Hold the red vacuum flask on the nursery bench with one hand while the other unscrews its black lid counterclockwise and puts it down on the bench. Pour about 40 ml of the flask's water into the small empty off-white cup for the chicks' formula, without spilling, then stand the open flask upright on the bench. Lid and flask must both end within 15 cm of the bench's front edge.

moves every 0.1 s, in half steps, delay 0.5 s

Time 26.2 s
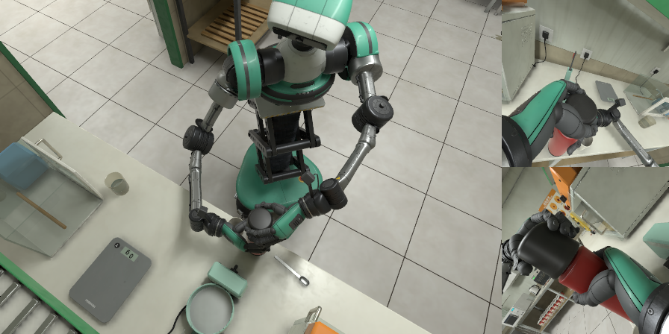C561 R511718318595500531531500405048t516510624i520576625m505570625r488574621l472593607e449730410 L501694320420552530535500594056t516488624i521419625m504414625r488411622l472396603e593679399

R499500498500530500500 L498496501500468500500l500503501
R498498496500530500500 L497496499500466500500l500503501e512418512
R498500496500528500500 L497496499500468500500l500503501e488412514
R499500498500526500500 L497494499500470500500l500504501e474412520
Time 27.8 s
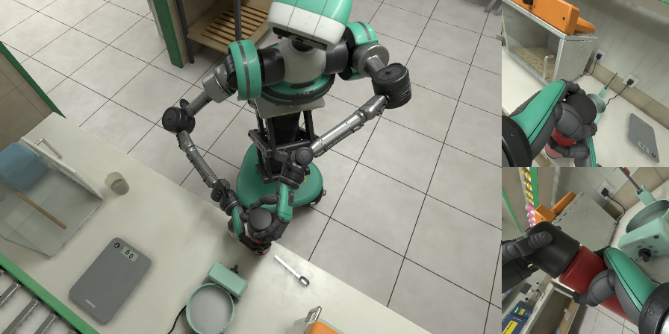C561 R511717313594499466466500406048t515510624i520576625m505570625r488575621l472593607e428714423 L501694316421553469463501593055t515488624i521421625m503416625r487412622l473412610e598654403

R499498498500530500500 L499496498501464502500l500502501e460528497
R501498497500528500500 L502496499501466502500e453530496
R502498499500528500500 L502498499503466501500
R502498499501526502500 L503498501503468501500
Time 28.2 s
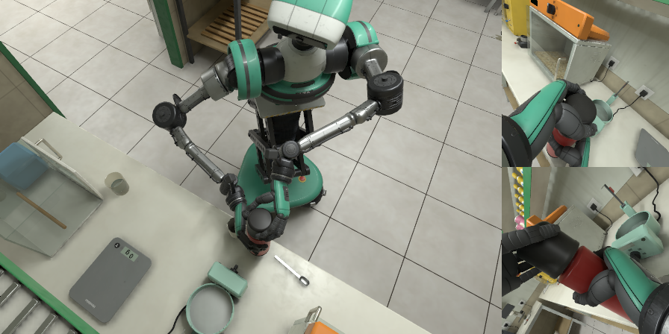C561 R510718312583500445445500417048t515510624i520576625m505570625r488575621l472593607e426708419 L501694315431553450441501581055t514488624i521421625m503415625r487412621l473411609e593660401

R502496499500518500500 L501498502501476502500r500507500l500499500
R502496499500510500500 L501498502501486502500
hold
R504496500500502500500
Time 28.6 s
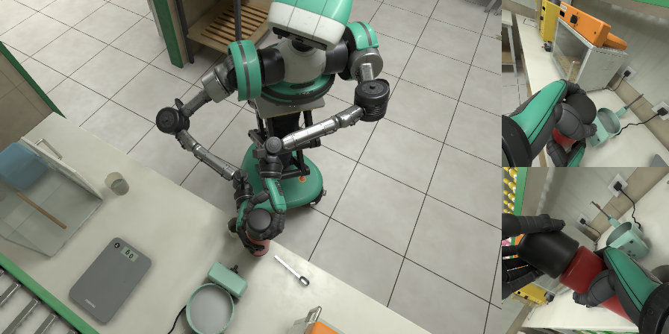C561 R508718311571500430430500429048t516510624i520576625m505570625r488575621l472594607e430713417 L501694314443552436426501567055t514488624i521421625m503415625r487412622l472412610e584665401

hold
hold
Rt498531496i501480496r500494499l502497501 L499498503t503476496i500514498m501510498r500504500
Lt500496500i500502500m500502500r500501500
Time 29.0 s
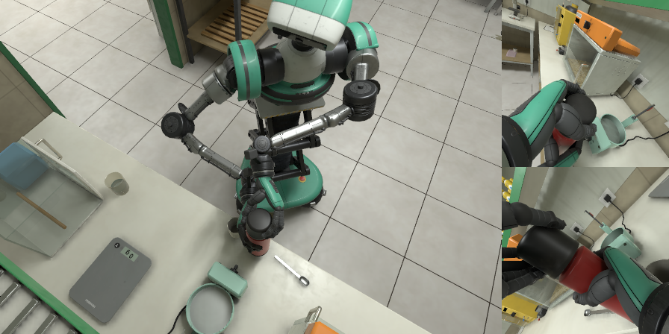C561 R508718311565500424424500435048t515510624i520576625m505570625r488575621l472594607e432717416 L501693314451552430419501558055t514488624i521421625m503415625r487412622l472411609e579666402

L499496503t500501500i500499500m500499500r500499500l500499500
L499496503501502502500t500501500i500499500m500499500r500498500l500498499
R503496501500492500500 L499496503501508502500t501501500i500499500m500498500r500498500l500498499
R503498503501484502500i500482497l501497501 L501498502500516500500t501501500i500499500m500498500r500498500l500497499
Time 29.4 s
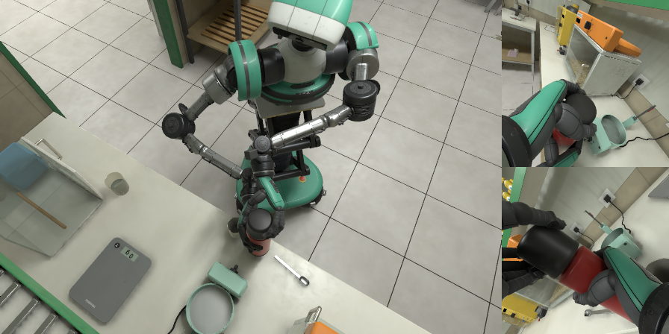C561 R508718311565500424424500435048t515510624i520576625m505570625r488575621l472594607e433717416 L501693314451552430419501558055t514488624i521421625m503415625r487412622l473411609e579666402

R502498506501472502500 L501500502500528500500t501507500i500491500m500493500r500494500l500493498
R502498506501462502500 L502500504500538500500t501512501i500485500m500489500r500488500l500490496
R502498506501458502500 L503500503500544500500t501515501i500481500m501485500r501486500l499489495
R502496504501456502500 L503500503500546500500t501512500i500489501m501488500l499493496
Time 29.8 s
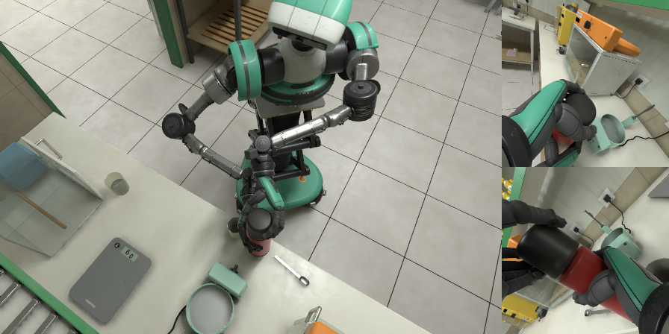C561 R509718311566499425425500434047t515510624i521575624m505570625r488575622l473594607e432716416 L501693314449552432420500560060t513491624i521418625m503413625r487409622l473410609e580665401

R502496506501456502500e494504518 L503500503500544500500m501494499l499495497e558520498
R502496506498458501500 L502500504500544500500i500499500m500500499l500498499e549532497
R497500503501460502500e565620540 L502500504500542500500m500501500r500501500
R491502504502464504500 L502500504500540500500r500503500l500501501
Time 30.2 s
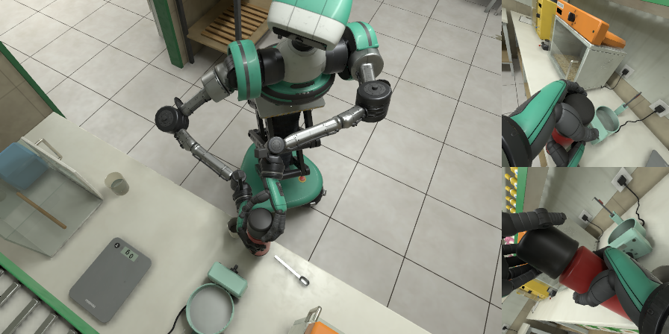C561 R510718312583500444444500417048t515510624i521575624m505570625r488575622l473594607e427709419 L500693315433552447438500579086t514503625i521403625m503401626r487398622l472400605e592665400

R492500506501462502500t500531496m499495498r500493498l500497501 L502500504500540500500l500502501
R499500507500460500500 L502500504500542500500
R500500506500460500500 L503498501500542500500
R500500506501460502500 L503498501500540500500
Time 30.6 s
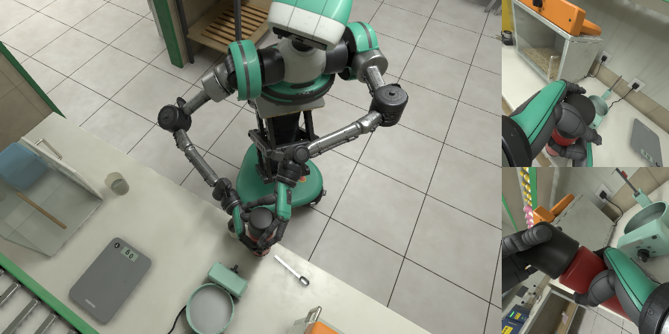C561 R511718314597500477477500403048t515510624i521575624m505570625r488575622l473594607e433723425 L500694317419552475471500596096t515509624i521397625m504396625r488394622l472395602e603670400

R500500504501460502500 L502500504500540500500
R500500504500458500500 L500502506499542498500e468540496
R498500505500460500500 L500502506498542501500e455520495
R498500505501470502500 L500498504498532501500
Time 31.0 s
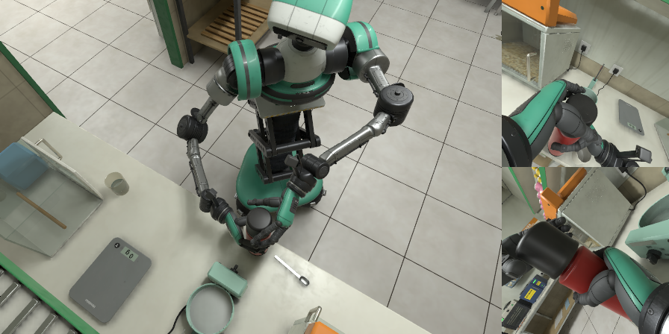C561 R511718317600500506506500400047t515510624i521575624m504570625r487575621l473594607e443731421 L500694318415552501501500600096t515509624i521397625m504396625r488396622l472397603e605671400

R499498503501480502500 L498498505498520501500
R499498503 L497498503498510501500
hold
hold
